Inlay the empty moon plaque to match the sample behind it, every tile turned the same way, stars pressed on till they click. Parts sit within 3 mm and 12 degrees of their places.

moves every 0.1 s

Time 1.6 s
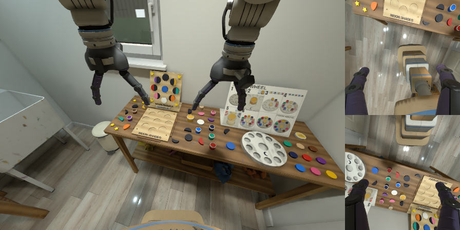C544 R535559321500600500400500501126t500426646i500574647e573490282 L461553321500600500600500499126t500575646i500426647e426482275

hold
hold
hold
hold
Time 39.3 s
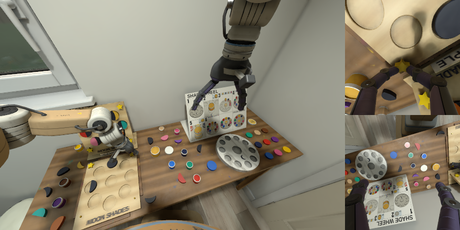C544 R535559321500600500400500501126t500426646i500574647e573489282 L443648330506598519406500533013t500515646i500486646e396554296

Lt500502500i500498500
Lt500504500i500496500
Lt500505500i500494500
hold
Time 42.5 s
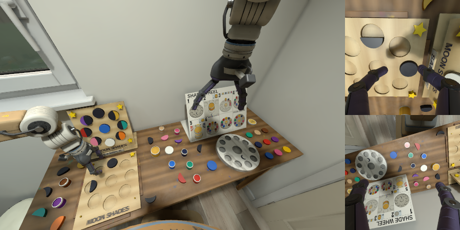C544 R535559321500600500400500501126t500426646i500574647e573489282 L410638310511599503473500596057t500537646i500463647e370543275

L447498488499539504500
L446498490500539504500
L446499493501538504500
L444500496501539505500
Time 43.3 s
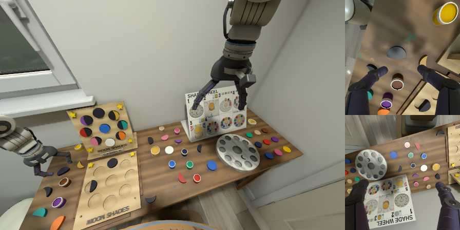C544 R535559321500600500400500501126t500426646i500574647e573489282 L364641307502600499572499569057t500537646i500463647e363542262

L483510501501513502500
L494506501501506502500
hold
hold
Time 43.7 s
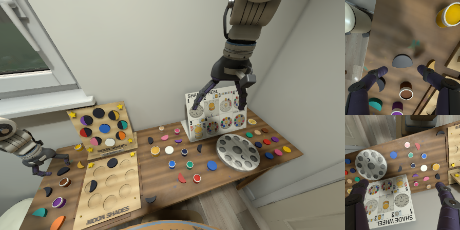C544 R535559321500600500400500501126t500426646i500574647e574489282 L360644308500600500578500563057t500537646i500463647e363543263

hold
hold
hold
L503498499
hold
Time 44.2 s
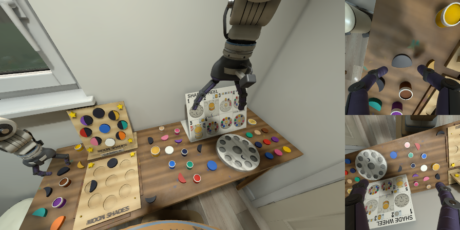C544 R535559321500600500400500501126t500426646i500574647e573489282 L361644308500600500578500563057t500537646i500463647e363543263

hold
hold
L500507499
L499515498500499500500
L500515498
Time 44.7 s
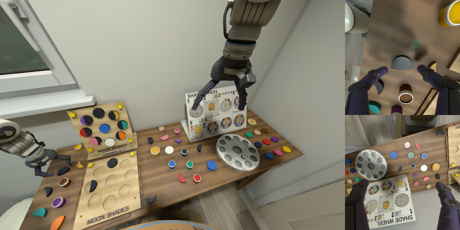C544 R535559321500600500400500501126t500426646i500574647e573489282 L360648308500600500577500564057t500537646i500463647e364544264

L501512499t500494500i500506500
L501506499t500498500i500503500
Lt500494499i500508499
Lt500495500i500505500
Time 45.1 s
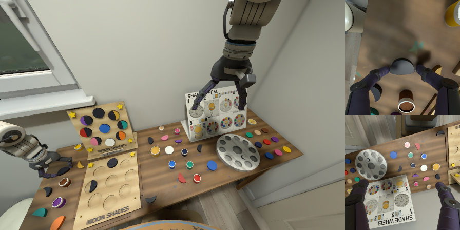C544 R535559321500600500400500501126t500426646i500574647e573489282 L360652308500600500577500564050t500534646i500467646e365546265

Lt500495500i500505500
Lt500499500i500502500
Lt500496499i500508498
Lt500492498i500513497
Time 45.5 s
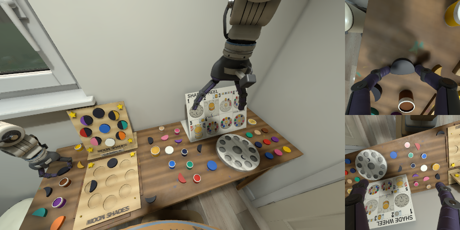C544 R535559321500600500400500501126t500426646i500574647e573489282 L360652308500600500577500564046t500532646i500469647e365546265

Li500514497
Lt500490498i500514497
hold
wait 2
L501493499
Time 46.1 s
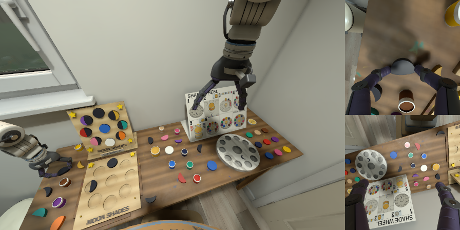C544 R535559321500600500400500501126t500426646i500574647e573489282 L360652308500600500577500564044t500531646i500470646e365546265

L503487499
L513480500500495500500
L525476501500489500500
L542479504500481500500
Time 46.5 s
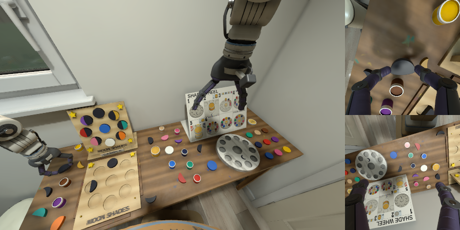C544 R535559321500600500400500501126t500426646i500574647e574489282 L368643309499600501569500572044t500531646i500470646e363543263

L557486506500475499500
L563493506499473499500
L564497506499472500500
L565498506500471500500
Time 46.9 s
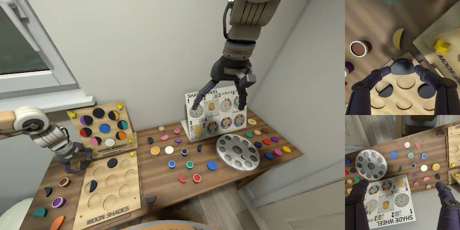C544 R535559321500600500400500501126t500426646i500574647e573489282 L395641312499600500534500594044t500531646i500470646e368543272

L564498505500471499500
L565499505500470499500
L564499506500471499500
L559500505500474499500
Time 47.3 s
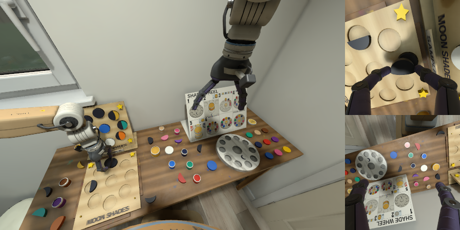C544 R535559321500600500400500501126t500426646i500574647e573489281 L422641314500600500492500600044t500531646i500470646e381547287

L548501504500478500500e534505525
L534501502500484500500
L521502501500490499500
L509501500
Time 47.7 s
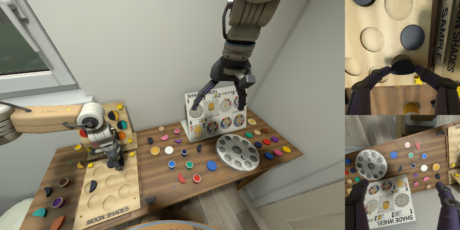C544 R535559321500600500400500501126t500426646i500574647e573489282 L435643316500600500472500596044t500531646i500470646e392550294

L503499499
L501498499500500500500
hold
L500499499
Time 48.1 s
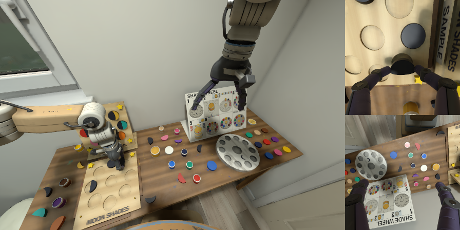C544 R535559321500600500400500501126t500426646i500574647e573489282 L435643316500600500472500596044t500531646i500470646e393550295

L500504498
L500509498500501500500
L500510499
L500508499
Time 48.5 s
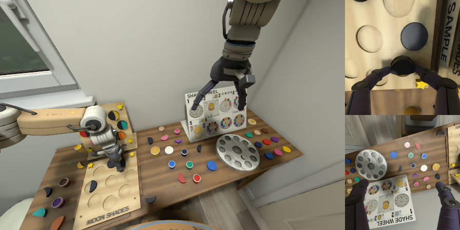C544 R535559321500600500400500501126t500426646i500574647e573489282 L435647316500600500472500596044t500531646i500470646e393552294

L500506498
L500503498t500493498i500510498
L500501499t500498500i500503500
Lt500501500i500499500
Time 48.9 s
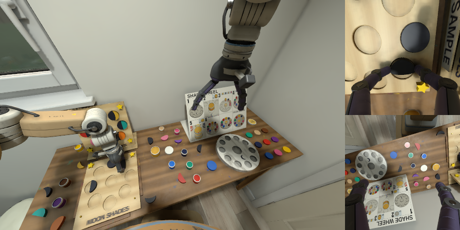C544 R535559321500600500400500501126t500426646i500574647e573489282 L435649316500600500472500596046t500532646i500470647e393553294

Lt500503500i500497500
Lt500503500i500497500
hold
Li500498500
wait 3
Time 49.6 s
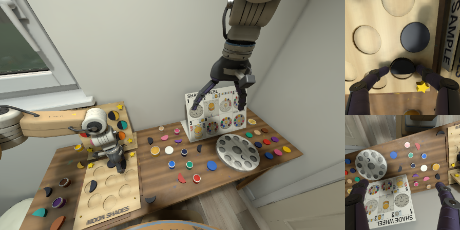C544 R535559321500600500400500501126t500426646i500574647e573489282 L435649316500600500472500596052t500535646i500466647e393553294

hold
hold
L500498498
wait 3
L501494499
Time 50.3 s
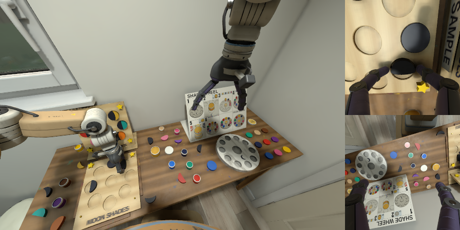C544 R535559321500600500400500501126t500426646i500574647e573489282 L435649315500600500472500596053t500535646i500466647e393553294

L501488498
L500479498
L501470499e500478503
L501467499e503469505
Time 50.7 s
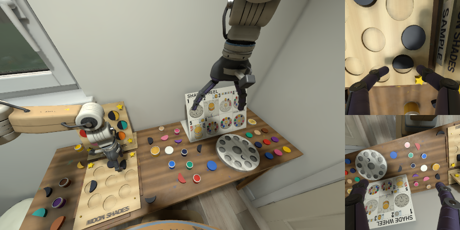C544 R535559321500600500400500501126t500426646i500574647e573489282 L435640315501600500472500596053t500535646i500466647e392548294

L501468499500500501500e502468502
L501476499e501478502
L501485499
L501492499
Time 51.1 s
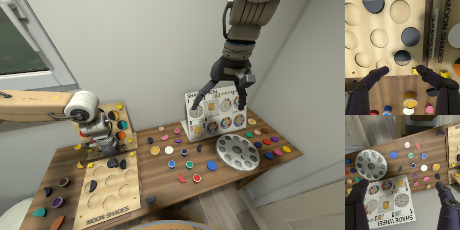C544 R535559321500600500400500501126t500426646i500574647e573489282 L435631315500600501472499596053t500535646i500466647e392537295

hold
L501498499
hold
hold
B498505507
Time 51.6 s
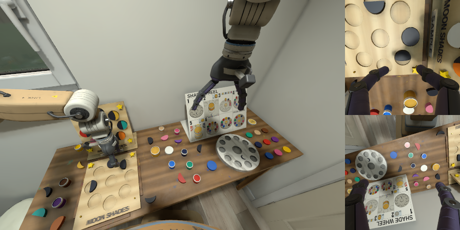C544 R535559321500600500400500501126t500426646i500574647e573489282 L435630315500600500472500596053t500535646i500466647e392537295

B494514520
B489523534
B484532546
B479539557
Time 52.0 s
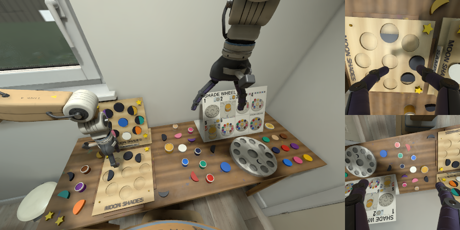C544 R534559321500600500400500501126t500426646i500574647e571489281 L434630315499600500472500596053t500535646i500466647e390537294

B476544565
B475546567
B475547569
B475546569
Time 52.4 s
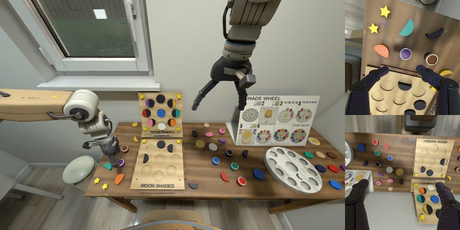C544 R535559321500600500400500501126t500426646i500574647e577489280 L435630315500600500472500596053t500535646i500466647e396537298

B478541561
B480537553
B485529543
B490520530
